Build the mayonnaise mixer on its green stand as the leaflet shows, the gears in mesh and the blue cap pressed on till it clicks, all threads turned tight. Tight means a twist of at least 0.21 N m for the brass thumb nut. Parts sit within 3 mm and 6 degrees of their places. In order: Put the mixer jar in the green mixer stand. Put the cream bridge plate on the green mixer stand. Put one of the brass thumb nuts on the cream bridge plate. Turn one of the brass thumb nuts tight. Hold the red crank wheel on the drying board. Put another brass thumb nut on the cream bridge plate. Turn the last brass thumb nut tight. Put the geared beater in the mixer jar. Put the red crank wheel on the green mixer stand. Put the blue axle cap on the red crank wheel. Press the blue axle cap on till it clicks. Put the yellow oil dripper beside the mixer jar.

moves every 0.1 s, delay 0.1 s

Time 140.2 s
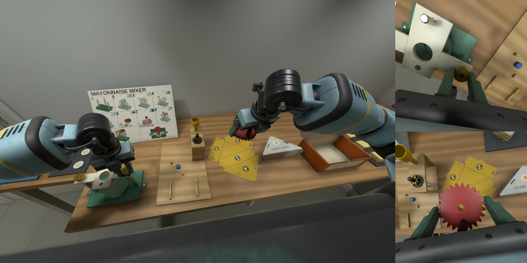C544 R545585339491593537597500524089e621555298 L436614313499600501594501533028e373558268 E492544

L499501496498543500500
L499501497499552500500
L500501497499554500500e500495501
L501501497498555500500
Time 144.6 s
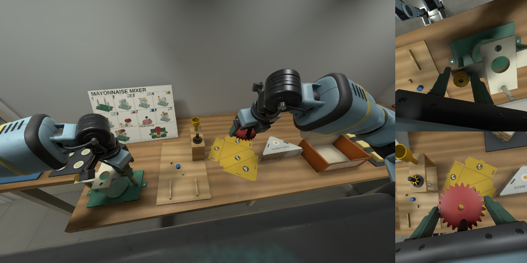C544 R545585339491593537597500524089e621555298 L435614313498600499402498518042e373553269 E492544

L500500500501447500500
L500500500501446501500e500500500
L500500500501447501500
L500500500501446500500
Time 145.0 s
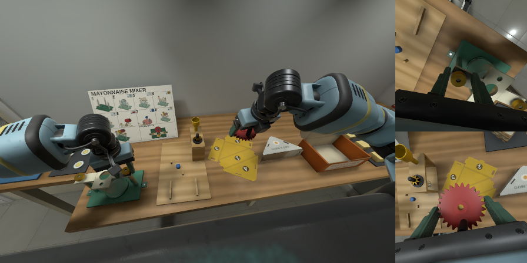C544 R545585339491593537597500524089e621555298 L435614313498600500418498442042e373554269 E492544

L500501500500446500500
L500500500500447500500e500500500
L500500500501447500500
L499500500501447501500
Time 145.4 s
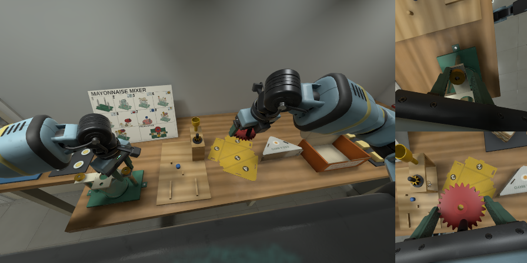C544 R545585339491593537597500524089e621555298 L435614313499600500485499401042e373555269 E492544

L499500499501446501500
L500500499501446500500
L500500499501446500500e499501500
L500500499500447500500
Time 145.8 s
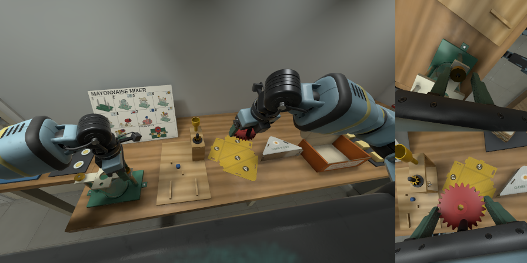C544 R545585339491593537597500525089e621555298 L435614313498600500561501421042e373556268 E492544

L500500500500447500500
L500499501501447501500
L500500500501446501500
L500501500501447500500e500501499
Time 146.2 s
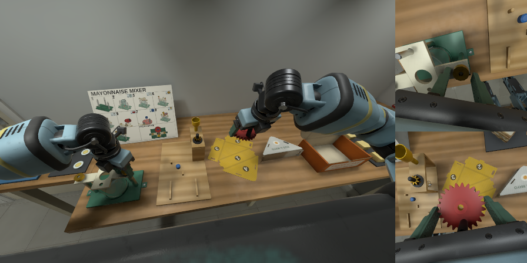C544 R545585339491593537597500524089e621555298 L435614313498600500600502500042e373558268 E492544

L500500500501447500500
L500500500501446500500
L500500500500447500500
L500500500500447501500
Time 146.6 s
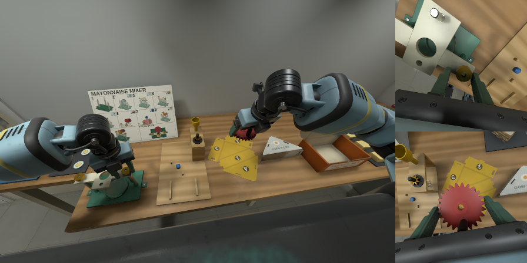C544 R545585339491593537597500524089e621555298 L435614313499600500577501564042e373559268 E492544

L500500500501446501500e501501501
L500500500501448500500
L499500500500463500500
L499500499500484500500
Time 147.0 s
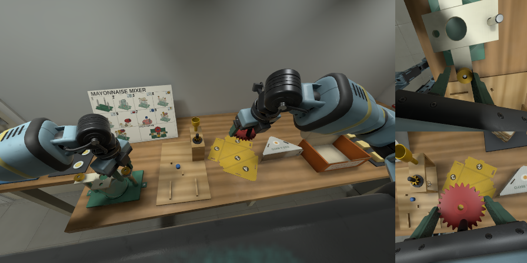C544 R545585339491593537597500524089e621555298 L435614313499600500516501599042e373560268 E492544

hold
L500500499500500500483
hold
hold
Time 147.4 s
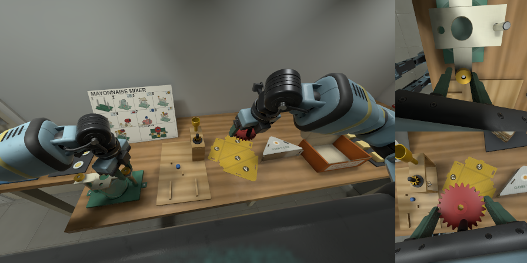C544 R545585339491593536597500524089e621555298 L436614314499600501512499599028e373560267 E492544

hold
hold
L499500494498517501500
L499500493498539501506
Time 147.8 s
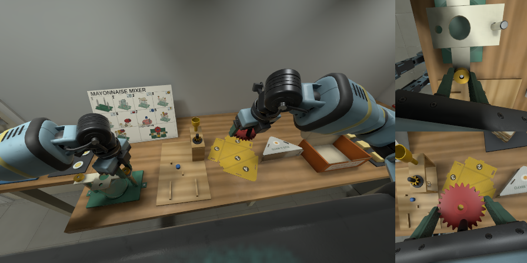C544 R545585339491593536597500524089e621555298 L436614314499600501522499598029e374560267 E492544

L499500493498550500500
L499501493497553500500e499494500
L499501493497555501500
L499501494498555501500
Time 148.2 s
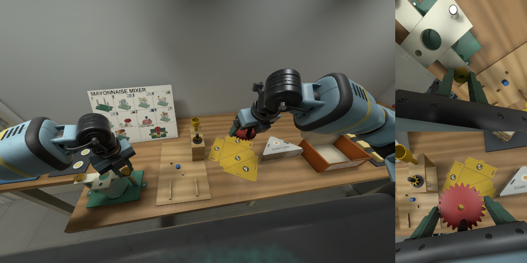C544 R545585339491593537597500524089e621555298 L436614313499600500589501546028e373558268 E492544

L498501495498555500506
L498500497498554500500
L499500497499554501500
L500500497499554500500e500494501
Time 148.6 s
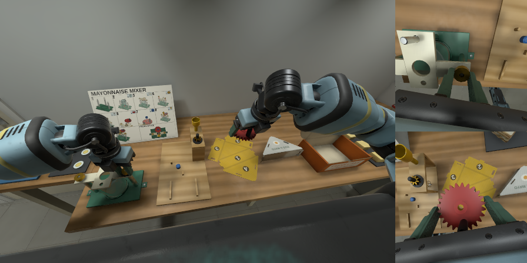C544 R545585339491593537597500524089e621555298 L435614313498600500598502478028e373558268 E492544

L501500497498555500500
L502500497498555500500
L503500497499545499500
L504500496499530499500
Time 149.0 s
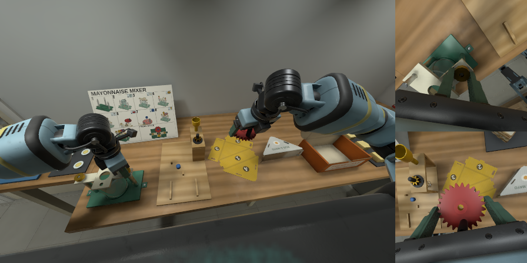C544 R545585339491593536597500524089e621555298 L435614313498600500558502418028e373556268 E492544

L504500496499522499500
L505500495498520499500
L505500495498520499500
L505500495498519499500
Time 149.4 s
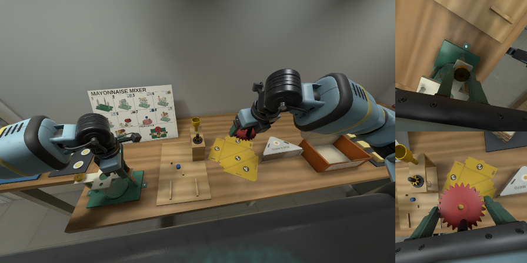C544 R545585339491593536597500524089e621555298 L435614314498600501531501405028e373556268 E492544

L505501494498519499500
L505501494498520499500e500496501
L505501493498520499500
L505500493498519499500
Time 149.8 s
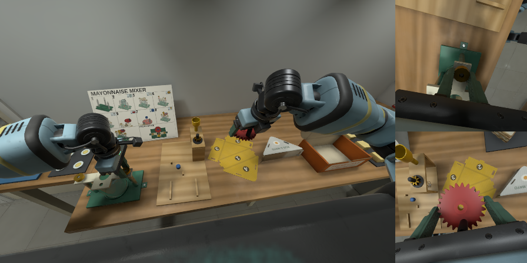C544 R545585339491593536597500524089e621555298 L435614314498600501502501400028e373555268 E492544

L505500493498519499500
L504500492498520499500
L504500492498530499500
L503501492497544500500
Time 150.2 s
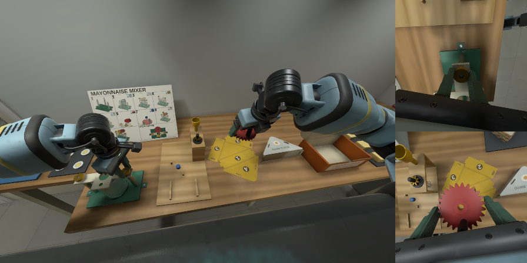C544 R545585339491593536597500524089e621555298 L435614314498600502473501404028e373555268 E492544

L502501492497553500500
L501501492497555500500
L500501493497555500500e500495500
L499501494498554500500e500494500
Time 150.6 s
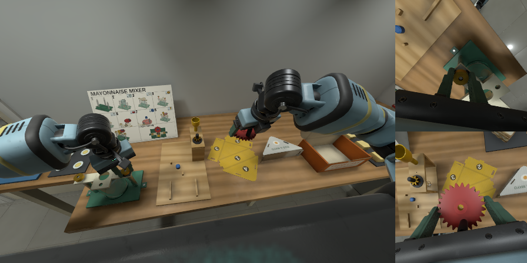C544 R545585339491593537597500524089e621555298 L436614314499600501412499452028e373554268 E492544

L498501496498554501500
L499501496498555501500
L499501497498555500500
L500500497498554500500
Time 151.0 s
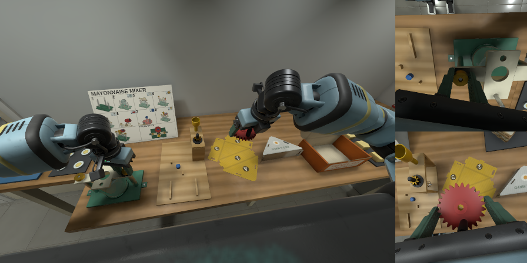C544 R545585339491593537597500524089e621555298 L435614313499600500404499529028e373553268 E492544

L501500497499539500500
L502500497499517500500
hold
hold
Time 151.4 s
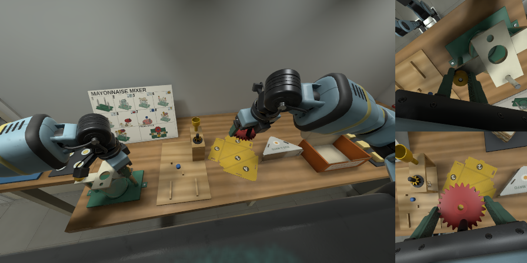C544 R545585339491593537597500524089e621555298 L435614314498600500420498560028e373553268 E492544

L501500499500500500500
hold
hold
hold
L500500500500500500500
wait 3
L500500500500500500514
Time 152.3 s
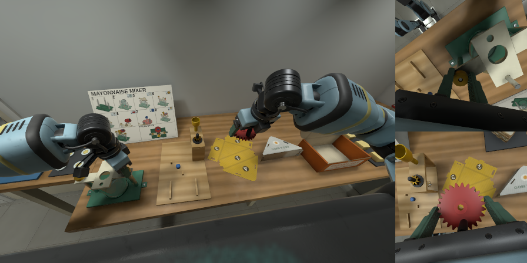C544 R545585339491593537597500524089e621555298 L435614314498600500419498559028e373553269 E492544

hold
hold
hold
L500500500500499500500
L501500498500484499500
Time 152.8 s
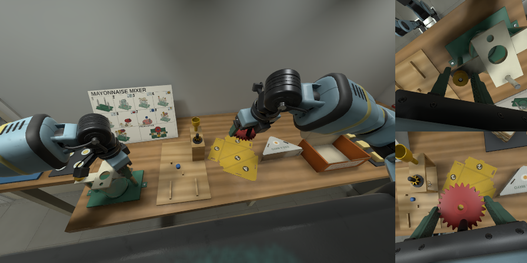C544 R545585339491593537597500524089e621555298 L435614314498600500419498559042e373553269 E492544

L503500497500463499500
L502500497500452500500
L501501499500449501500
L500500500501448500500
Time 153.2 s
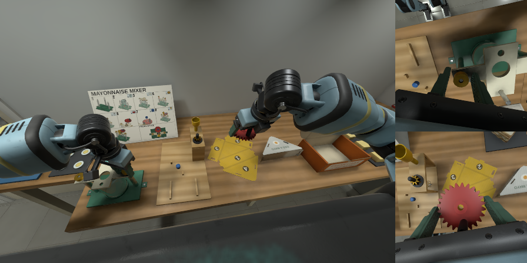C544 R545585339491593537597500524089e621555298 L435614313498600499400498508042e373555269 E492544

L500500500501448500500e500500500
L500500500500448500500
L500500500500447500500
L500500500501448501500
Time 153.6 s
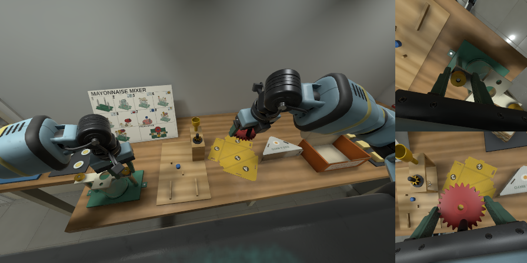C544 R545585339491593537597500524089e621555298 L435614313499600499424499435042e373555268 E492544

L500500500501448501500
L500500500501448500500e500501500
L499500500501448500500
L499500499500448500500
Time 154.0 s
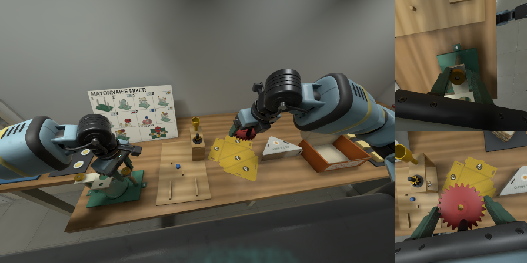C544 R545585339491593536597500524089e621555298 L435614313499600500502500400042e373556268 E492544

L499500499500448500500
L500500499500448501500
L500500499501450501500e501500500
L500500500501466500500
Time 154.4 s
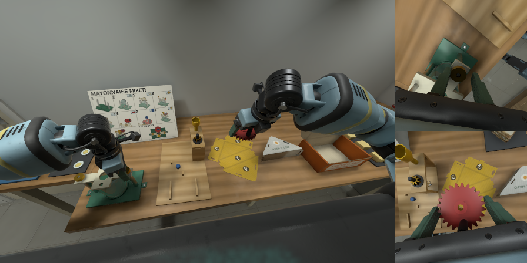C544 R545585339491593537597500524089e621555298 L435614313498600499571501430042e373558268 E492544

L500500500500486500500
hold
L500500500500500500484
hold
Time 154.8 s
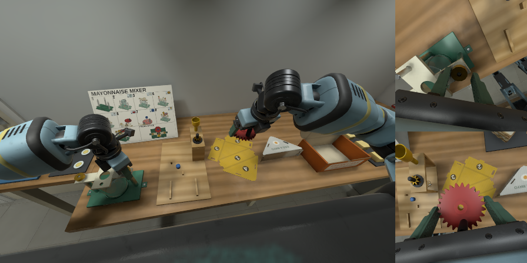C544 R545585339491593537597500524089e621555298 L435614313498600499579501439042e373558268 E492544

hold
hold
hold
L503500497499507500495
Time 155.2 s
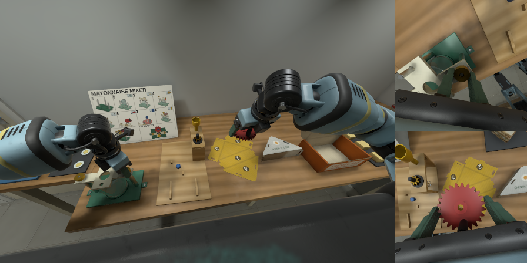C544 R545585339491593537597500524089e621555298 L435614313498600500580502440029e373558268 E492544

L503500497499514500500
L504500497499517499500
L504500497499518499500
L504500496499519499500
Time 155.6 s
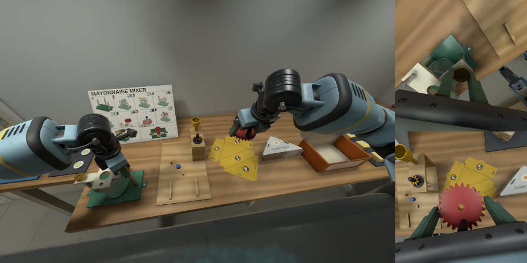C544 R545585339491593537597500524089e621555298 L435614314498600500565502424028e374557268 E492544

L504500496499519499500
L504500496499519499500
L504500495499519499500
L504500495498518499500
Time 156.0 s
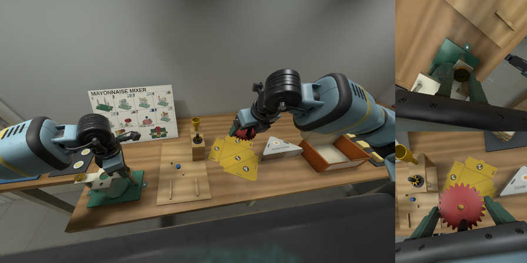C544 R545585339491593536597500524089e621555298 L435614314498600501543502410028e373557268 E492544

L504500495498519499500
L504500494498519499500
L504500494499520499500
L505500494498530499500e500496501
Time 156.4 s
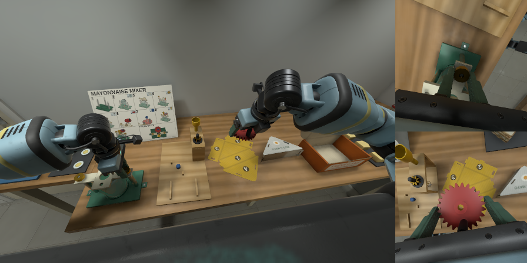C544 R545585339491593536597500524089e621555298 L435614314498600501518501402028e373557267 E492544

L505500493498544500500e500495502
L505500493497552500500e500497501
L504500492497553499500e500498500
L502500492497542499500
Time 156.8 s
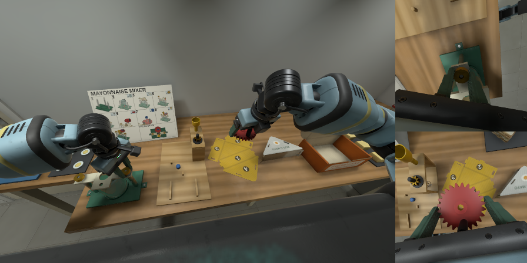C544 R545585339491593537597500524089e621555298 L435614314498600501450500413028e373555268 E492544

L501500492498527500500
L499501493498520500500
L499501494498519500500
L499501494498518501500
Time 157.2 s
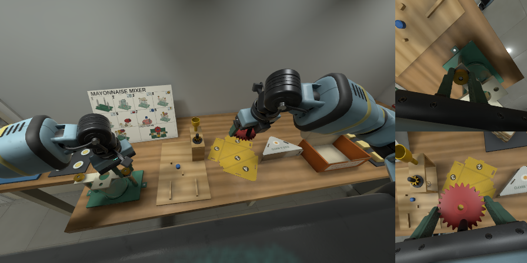C544 R545585339491593536597500524089e621555298 L436614314499600501424500435028e373555268 E492544

L499501494498519501500
L499501494498530501500
L498501495498543500500
L498501496498550500500e500496500
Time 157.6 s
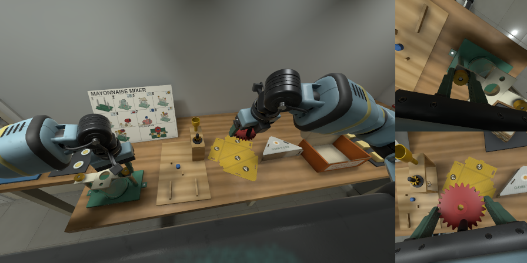C544 R545585339491593537597500524089e621555298 L436614314499600501403499475028e373555268 E492544

L499501496498553501500e500495501
L500501496498553501500e500496501
L500501496498551500500
L501501497498536500500
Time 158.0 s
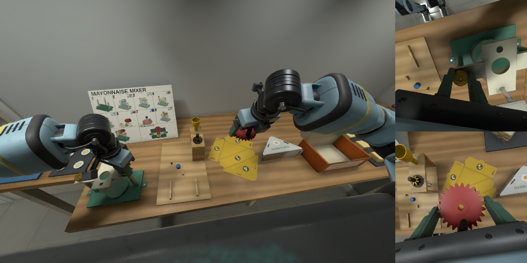C544 R545585339491593537597500524089e621555298 L435614314498600500413498549028e373553268 E492544

L502501496499515500500
hold
hold
L500500499500500500500
hold
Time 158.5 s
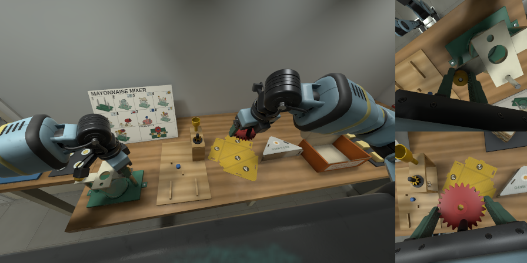C544 R545585339491593537597500524089e621555298 L435614314498600501420498559028e373553268 E492544

hold
hold
L500500500
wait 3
L500500500500500500514
